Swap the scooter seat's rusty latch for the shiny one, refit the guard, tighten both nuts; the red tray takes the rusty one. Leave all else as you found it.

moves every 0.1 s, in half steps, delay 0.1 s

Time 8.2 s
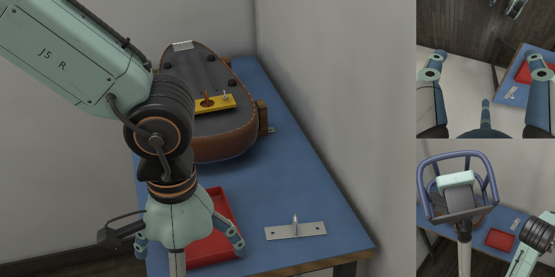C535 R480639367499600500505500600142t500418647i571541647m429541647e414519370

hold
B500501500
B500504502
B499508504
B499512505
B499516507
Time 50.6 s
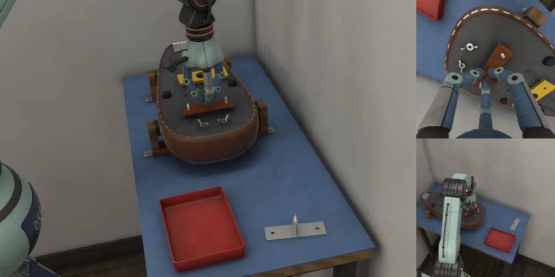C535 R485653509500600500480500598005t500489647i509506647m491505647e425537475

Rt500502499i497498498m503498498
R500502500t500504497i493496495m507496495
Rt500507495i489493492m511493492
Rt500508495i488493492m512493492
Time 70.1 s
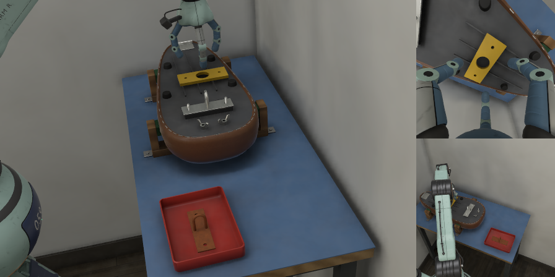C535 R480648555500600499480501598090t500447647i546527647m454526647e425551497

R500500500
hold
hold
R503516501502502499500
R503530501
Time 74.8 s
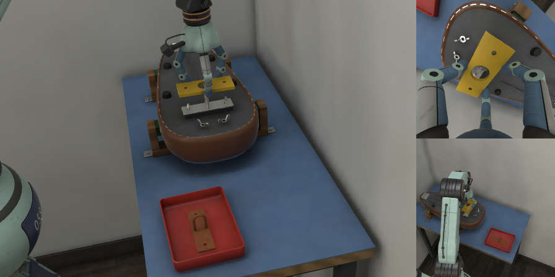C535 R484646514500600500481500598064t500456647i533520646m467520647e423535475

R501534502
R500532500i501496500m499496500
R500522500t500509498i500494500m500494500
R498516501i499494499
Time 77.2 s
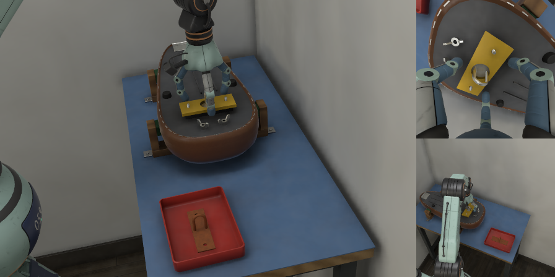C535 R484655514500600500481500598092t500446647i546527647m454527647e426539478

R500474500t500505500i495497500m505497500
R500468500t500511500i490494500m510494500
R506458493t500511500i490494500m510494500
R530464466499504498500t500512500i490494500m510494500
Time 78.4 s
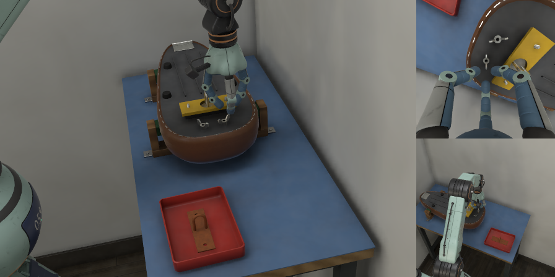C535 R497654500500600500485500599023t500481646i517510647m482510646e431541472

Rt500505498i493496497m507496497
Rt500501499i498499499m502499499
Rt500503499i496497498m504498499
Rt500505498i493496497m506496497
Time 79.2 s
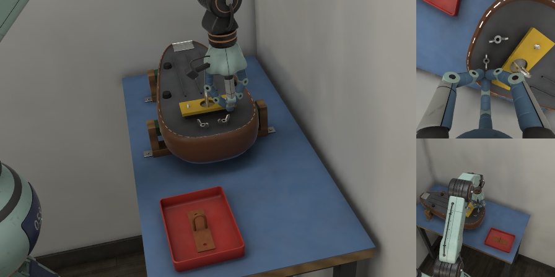C535 R497654500500600500485500599011t500485646i511506645m488507645e431541472

Rt500498501
R500504500
R498516501
R496530502502500499500
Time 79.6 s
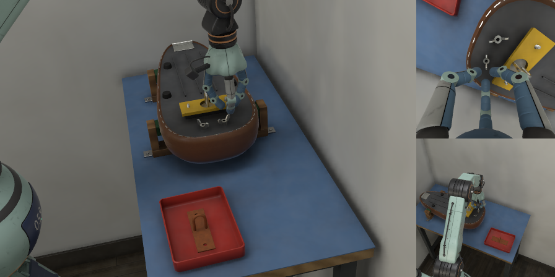C535 R497655500500600500485500599018t500483646i515509646m486509646e432542472

R498532501
R500528500
R500518500
hold
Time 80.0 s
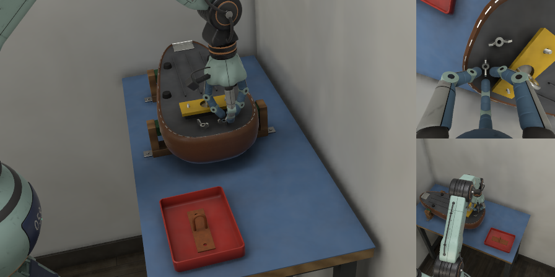C535 R496661500500600500485500599018t500483647i515509646m486509646e434544473

hold
Rt500505500i496498500m504498500
hold
Rt500505500i496497500m504498500
Rt500505500i496497500m504497500
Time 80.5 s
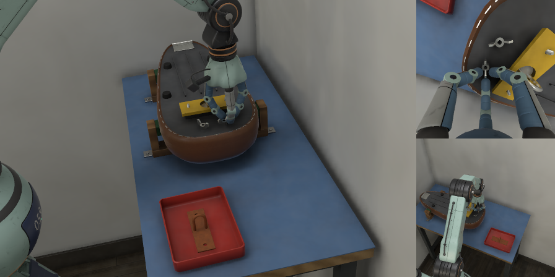C535 R496661500500600500485500599012t500487647i512508647m488507646e434544473

Rt500505500i496497500m504497500
Rt500505500i495498500m504497500
Rt500500499i499500500m504498500
Rt500499499m505498500
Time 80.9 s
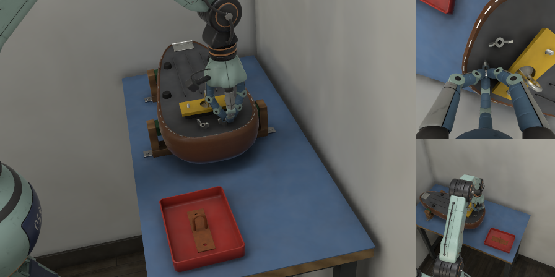C535 R496661500500600500485500599003t500492647i509506648m492504647e434544473

Rt500505498i495496497m504498497
Rt500509496i490494494m507496494
Rt500511495i487492492m510494492
Rt500509496m509495494
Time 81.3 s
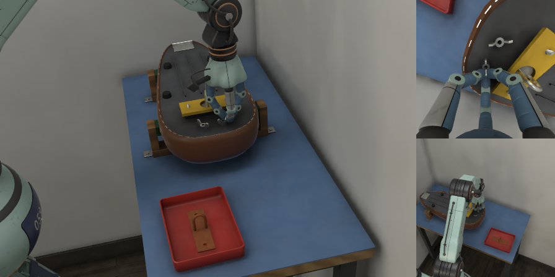C535 R496661500500600500485500599000t500493646i508505647m495503645e434544473

hold
hold
R500482500
R499462503
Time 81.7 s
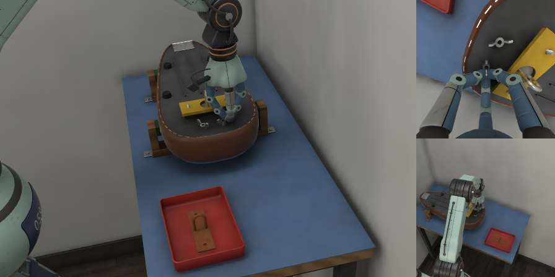C535 R496661500500600500485500599000t500493646i507506647m495503645e433543473

R501446511500494500500
R505444524500484500500
R510464550500468500500m508496496
R512490569498458501500
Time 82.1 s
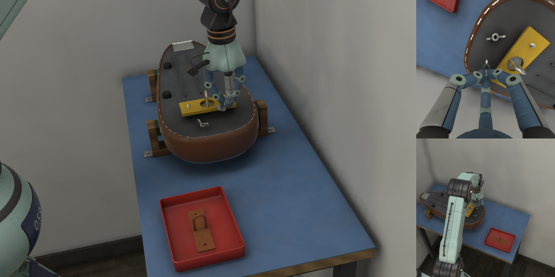C535 R497650504501600501477500597000t500493646i507506647m495503645e430541474

R512504563498462501500
R509502544500472500500
R505500520502486499500
hold
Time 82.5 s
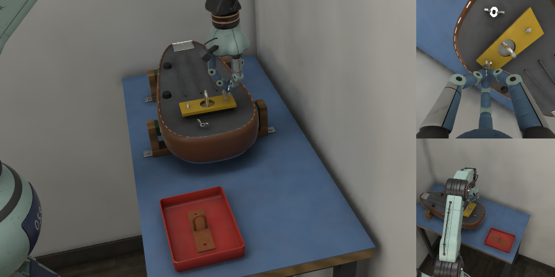C535 R499650515500600500455500589000t500493646i507506647m495503646e432545478

hold
hold
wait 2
Rt500509495m508497496
hold
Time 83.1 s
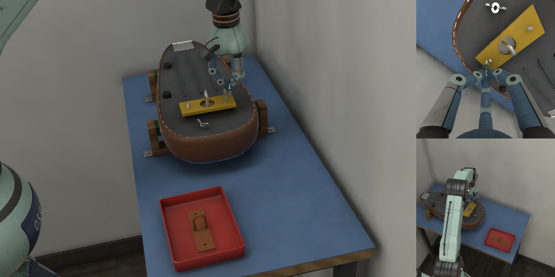C535 R499650516500600500453500588000t500493646i507506647m495503646e432545479

hold
R495504504
R490510507498500501500
R490514507
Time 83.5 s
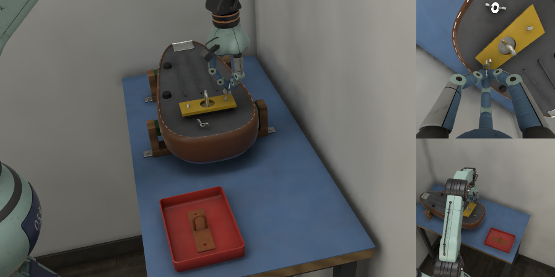C535 R499650516500600500453500588000t500494646i507506647m495504646e432545479

R495514504
R498512501
R499512498500508500500
R505508496500546500500
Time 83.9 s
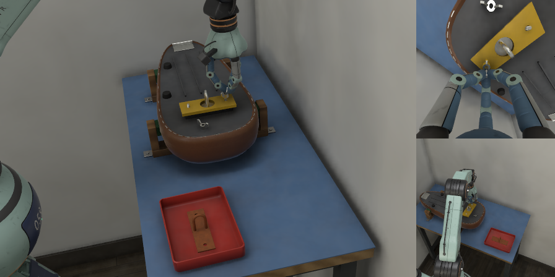C535 R498653517500600500454500589000t500494646i507506647m495504646e433546480

R509504491500586500500
R509500487502604499500
R507500486502600499500
R502496490500564500500
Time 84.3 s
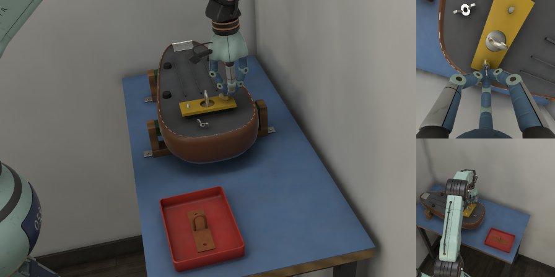C535 R499654515500600500514500599000t500494646i507506647m495504646e434547479

R500492496500524500500
R500492500
R500492500500500500500i488491492m506495496
hold
hold
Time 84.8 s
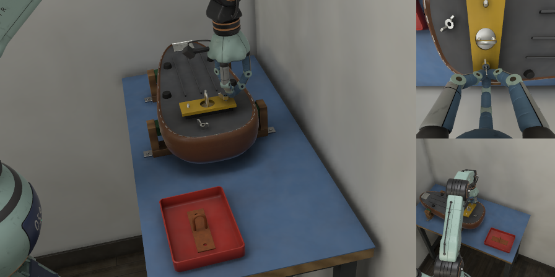C535 R499654514500600500533500594000t500494646i508506647m495504646e433546479

Rt500507496i490493494m505497497
Rt500502499i497498498m502499499
Rt500499500i501501500m499501500
Rt500497500i503502500m497502500
Rt500495500i504502500m495503500
Rt500483500i514507499m485508500
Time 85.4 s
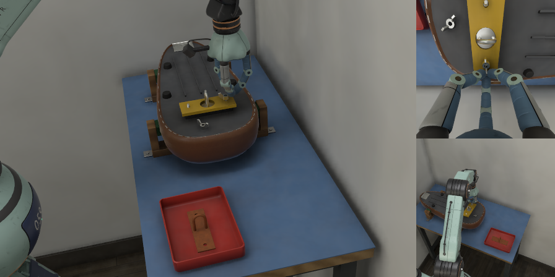C535 R499653514500600500533500594004t500491646i510508647m493505646e433546478

Rt500480500i516508499m482510500
Ri513506500
Rm491504500
hold
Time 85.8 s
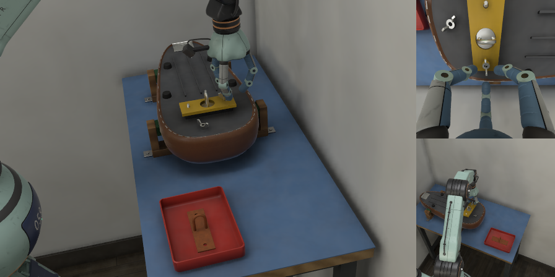C535 R499653514500600500533500594039t500472646i524514646m478514646e433546478

R496502502t500499500i501500500
R481506511
R466510522
R469506532
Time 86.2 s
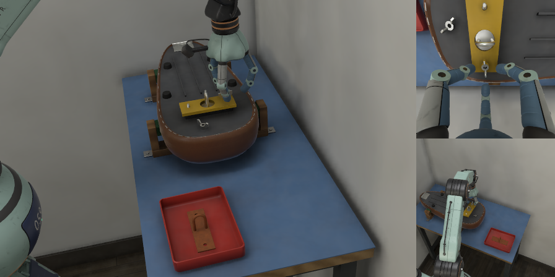C535 R497654516500600500533500594045t500470646i526515647m474515646e432545479

R480502538
R502502541
R520502537
R535500519t500503500
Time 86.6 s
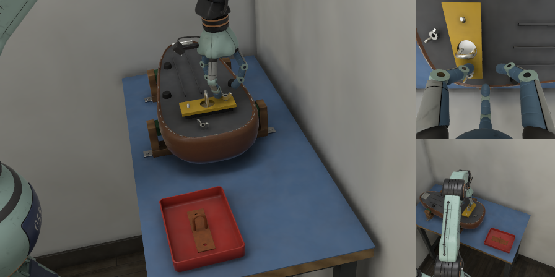C535 R494654523500600500533500594046t500467647i526515647m474515646e431546483

R541500498
R536500479t500504499
R523500463t500503499
R500502458
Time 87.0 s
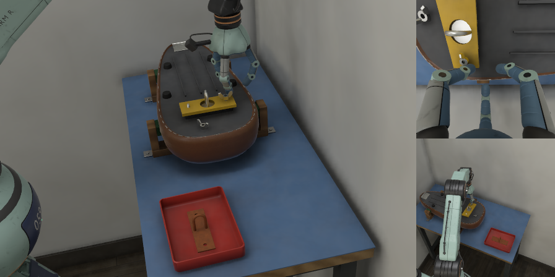C535 R501654524500600500533500594043t500472646i526515647m474515646e435551484

R480502461
R465502477t500496501
R459502497t500495502
R465500521t500495502
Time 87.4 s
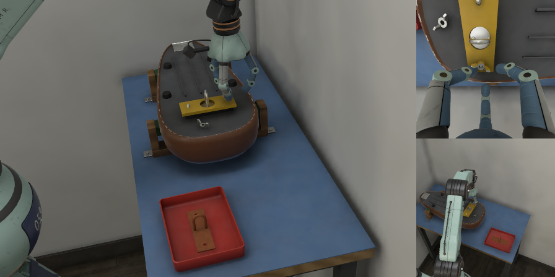C535 R497655517500600500533500595043t500473646i526515647m474515646e432545480

R477498537t500496501
R500500542
R520502537t500501499
R533500520t500503499
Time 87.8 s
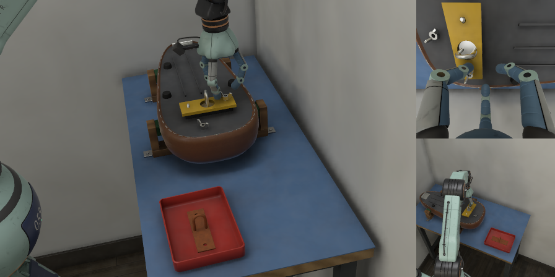C535 R494654523500600500533500595048t500465648i526515647m474515646e432548484

R541500503t500505499
R539500480t500505499
R529502462t500503499
R505502458t500501500
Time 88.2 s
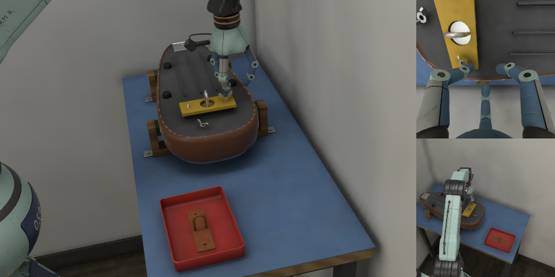C535 R501654523500600500533500594043t500472646i526515647m474515646e436551483

R481502460
R465500477t500497501
R458500495t500496501
R465500519t500495501
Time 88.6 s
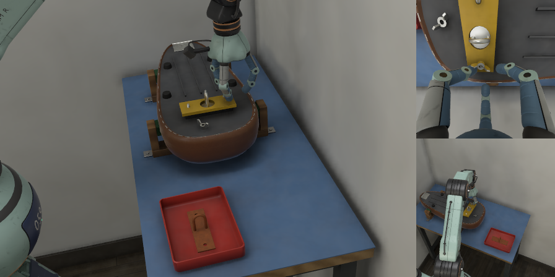C535 R497655517500600500533500595043t500473646i526515647m474515646e432546480

R477500535
R499500540
R518500538
R534500522t500503500
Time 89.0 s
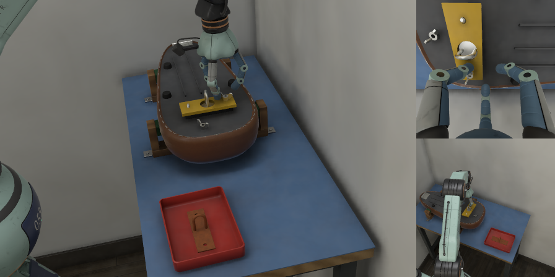C535 R494655523500600500533500595047t500466647i526515647m474515646e432548483

R542500505t500504499
R540500481t500505499
R528502465
R507502457t500501500
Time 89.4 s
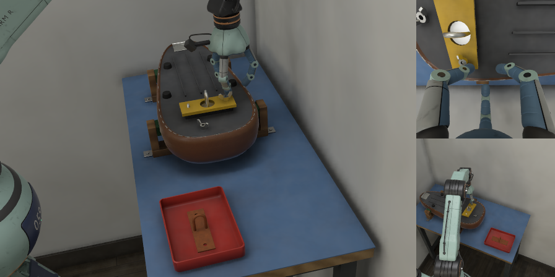C535 R501655524500600500533500594044t500470646i526515647m474515646e435551484

R483502459
R466500474t500497501
R458502495t500496501
R464500517t500495501
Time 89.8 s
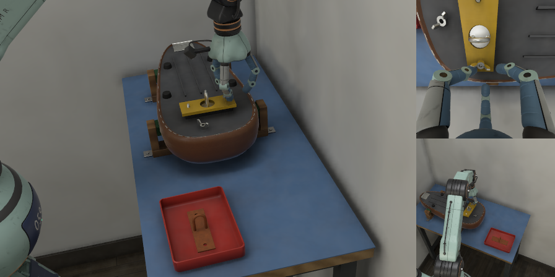C535 R499655517500600500533500594042t500473646i526515647m474515646e434547480

R476500533
R495500542
R516500539
R532500522
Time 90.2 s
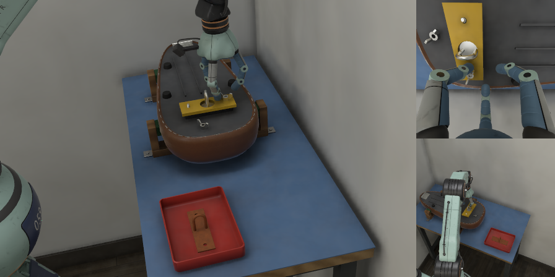C535 R494655523500600500533500595047t500466647i526515647m474515646e432548483

R540502506t500504499
R539502484t500505499
R531502466t500504499
R509500458
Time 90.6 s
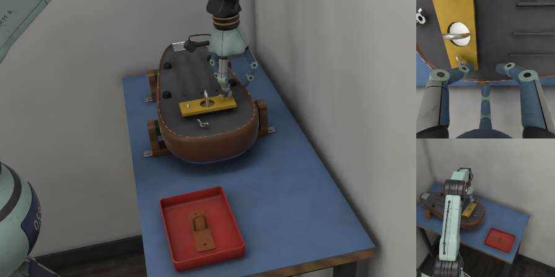C535 R501655523500600500533500594044t500471646i526515647m474515646e436551483

R485502458
R469500472t500497501
R461500487t500496502
R472502491t500495502
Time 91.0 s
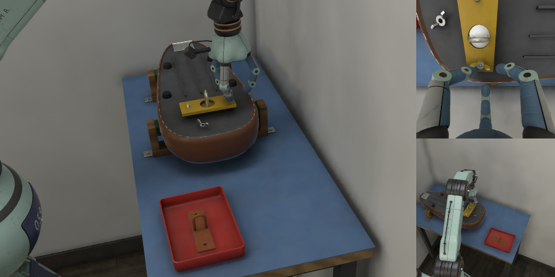C535 R498655517501600500533500594042t500474645i526515647m474515646e433546480

R485502487t500494502
R495500489t500496501
R500502491t500499500
Rt500501500
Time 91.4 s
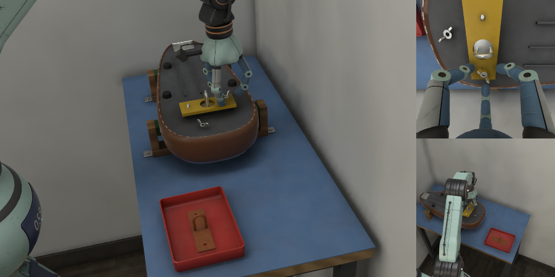C535 R495655515500600500533500595046t500468647i526515647m474515646e432545479

R499500498t500501499
Rt500501499
R500500500
R502500499500496500500t500504500i497498500m503498501
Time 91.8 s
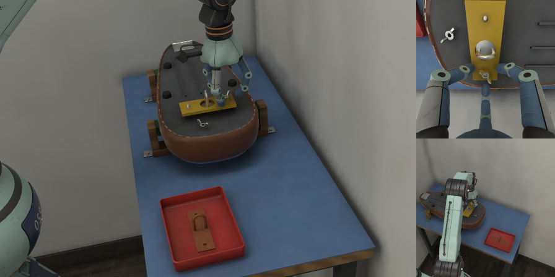C535 R495655514500600500533500594045t500469647i526515647m474515646e432545478

R500500500500476500500t500503499i496498498m503498499
R500500500500456500500t500503500i497498500m503498500
R500500500500446500500t500502499i496498499m503498499
R500500500500446500500t500501501i500500501m501500501
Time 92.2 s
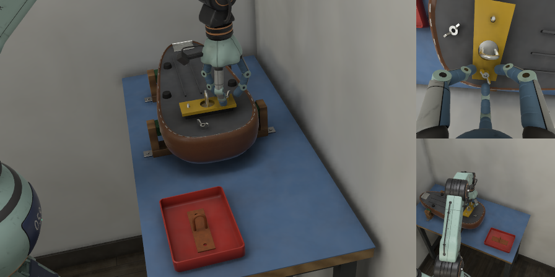C535 R495656514500600500511500599038t500473646i523513646m477513646e432545478

R500500500500466500500t500502499i497498499m503498499
Rt500499500i501500500m499500500
Rt500500501m499500500
Rt500504501i496498501m504498501
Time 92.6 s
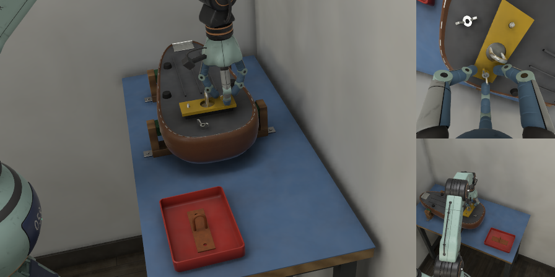C535 R495656514500600500491500600034t500474646i521512646m478512646e432545478

Rt500511501i491495501m509495501
Rt500511500i491495500m510495500
Rt500502498i497499498m503498498
Rt500501497i496498496m506497495
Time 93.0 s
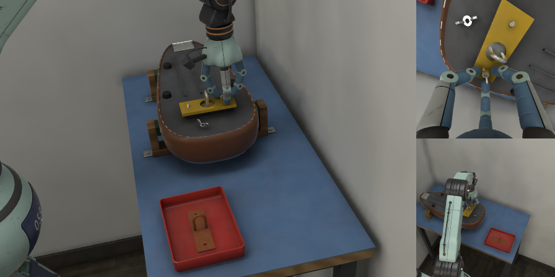C535 R496655514500600500491500600020t500484647i514508647m482510648e432545478

Rt500503497i495497496m509495494
Ri495497497
Rt500505499i495497498m511495495
hold
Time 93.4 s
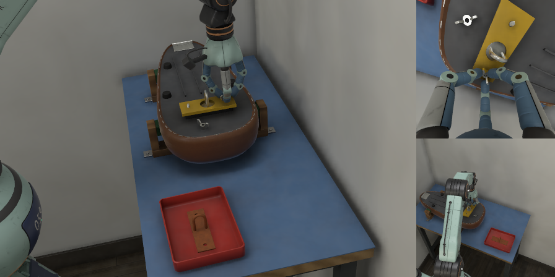C535 R495656514500600500491500600015t500486644i511506643m482509646e432545478

Rm511495495
R497500499500506500500
R497500499500542500500i496498498
R498500501500580500500t500501500i498499499m503502500
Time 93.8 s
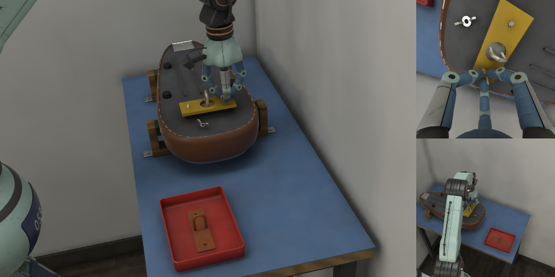C535 R495656514500600500505500600009t500487644i511506643m488504643e432545478

R500500500500596500500i498498500m500504502
R498500501500602500500t500501500i498500500m502501500
R498500501500604500500i497499500
R499500503501604502500m503499499
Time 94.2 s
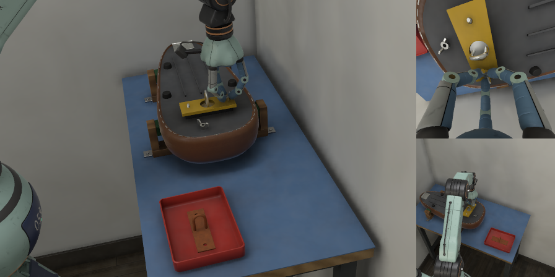C535 R495655513500600499571500571010t500487645i512506644m489506644e432544478

R499502503503602501500
R499502503500600500500
R499500503500602500500
R500502504500604500500
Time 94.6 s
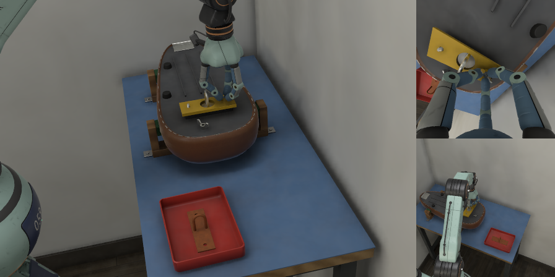C535 R495655513500600500600500502010t500486645i512506645m490506644e432545478

R502502504500602500500
R503502505500604500500
R503502505502604499500
R504502505502598499500
